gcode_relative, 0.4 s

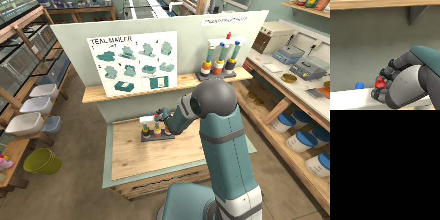R 504 362 1145, 13 69 -71, 99 -8 10, 10, tips 19 35 124, 23 61 126, 5 59 124. Base. Head 14 49. Camera 12 188 1809, 63 15 -76, 23 -97 0

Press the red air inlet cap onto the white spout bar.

G91 G1 X0.2 Y0.0 Z-3.8 A0.0 B0.0 C0.0 S0.0
